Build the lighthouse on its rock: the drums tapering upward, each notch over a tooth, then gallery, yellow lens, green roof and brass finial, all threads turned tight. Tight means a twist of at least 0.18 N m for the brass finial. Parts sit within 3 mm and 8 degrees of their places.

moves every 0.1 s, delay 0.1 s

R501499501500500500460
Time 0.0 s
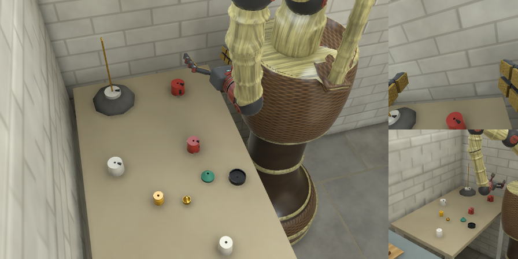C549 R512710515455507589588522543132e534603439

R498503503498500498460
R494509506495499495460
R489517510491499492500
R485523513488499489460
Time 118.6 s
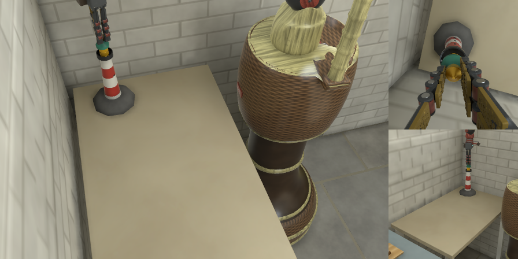C549 R428696522500600500548500412022e518571521

R501498500500556500500
R500498500500556500500
R500498500500556500500
R500498500500556500500
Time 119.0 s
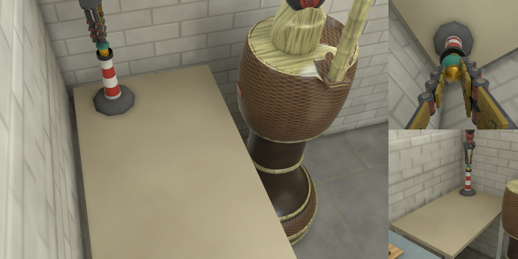C549 R429696522501600500467500406022e518571521

R500498500500556501500
R500498500500556500500
R500498500500556500500
R500498501501556500500
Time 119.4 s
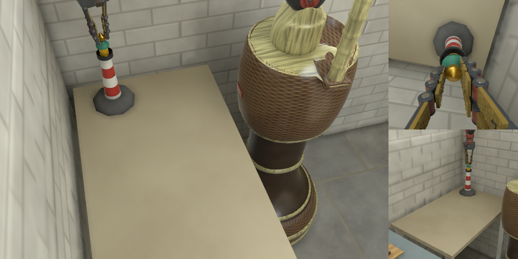C549 R429696522501600500408500461022e518572521

R500498501501556500500
R500498501501556500500
R501498501500556500500
R501498501500556500500
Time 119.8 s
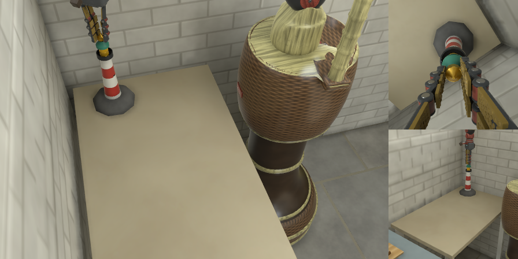C549 R428696521500600500409500542022e518572521

R501498501500557500500
R501498501500553500500
R501498501500533500500
hold
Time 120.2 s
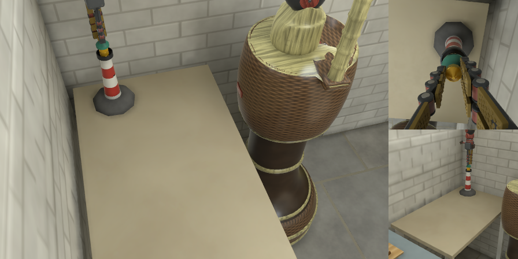C549 R428696521500600500469500595022e518571521

hold
R501498501500500500500
R501498501500500500511
hold
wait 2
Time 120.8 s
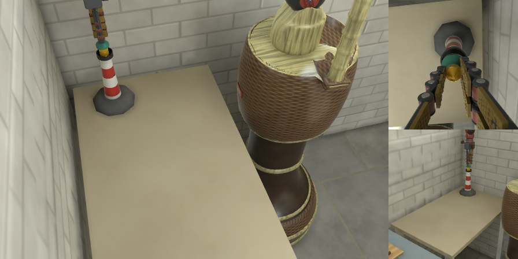C549 R428696521500600500479500598022e518571521

hold
R502498500
R502498500500496500500
R501498500500477500500
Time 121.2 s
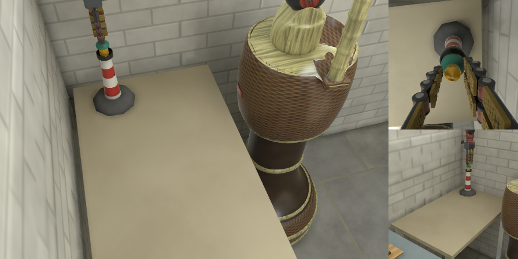C549 R428695522500600500478500598034e518571521

R501499500500456500500
R501499500500446500500
R501499500500444501500
R501498500500444501500
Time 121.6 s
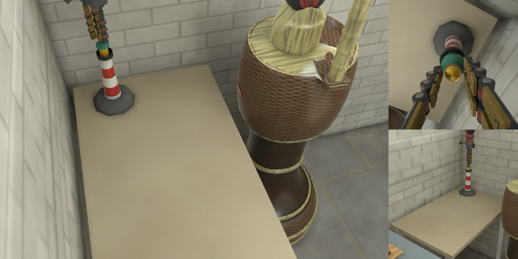C549 R428696522500600500424500565034e518572521

R502498500500444500500
R502498500500444500500
R501499500500444500500
R501498500500444500500
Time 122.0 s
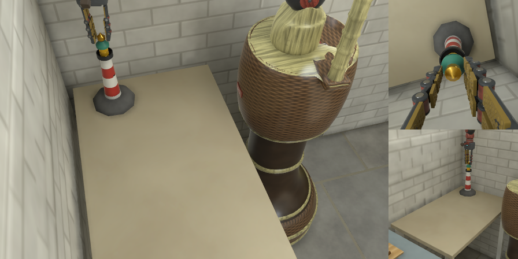C549 R428696522500600500401500487034e518572521

R501498500500444500500
R501498500500445500500
R501498500500445500500
R501499500500444500500
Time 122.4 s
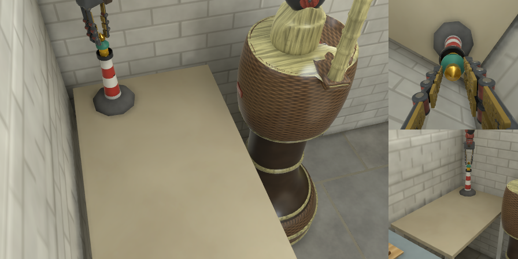C549 R428695522500600500442500418034e518572521

R501499500500444500500
R502498501500444500500
R502498501500444500500
R501498500500444500500
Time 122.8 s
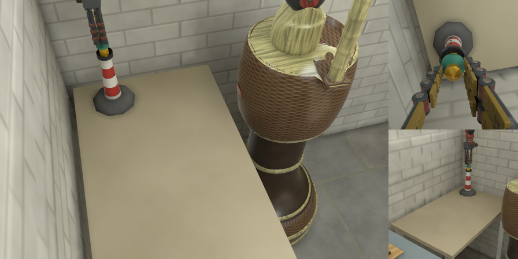C549 R428695522500600500522500402034e518572521

R501498500500444500500
R501498500500444501500
R501499500500444501500
R501499500500444500500
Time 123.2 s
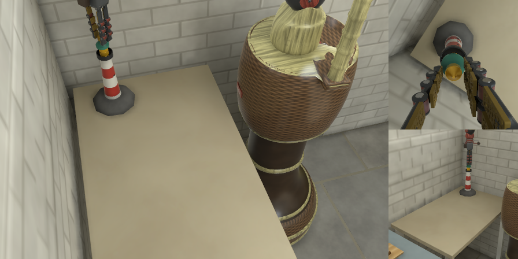C549 R428695522500600500587500451034e518572521

R501498500500444500500
R501498500500444500500
R502498500500444500500
R502499500500444500500
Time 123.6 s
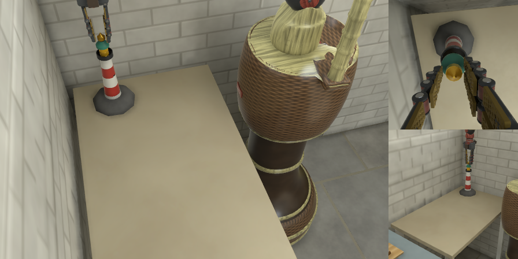C549 R428695522500600500595500532034e518572521

R501498500500448500500
R501498501500468500500
R501498500500488500500
R502499500
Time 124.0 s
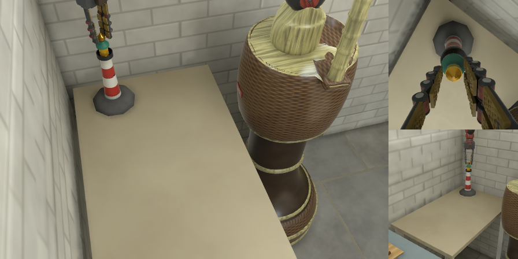C549 R428695522500600500560500580034e518572521

R501499500500500500466
hold
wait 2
R502498500
hold
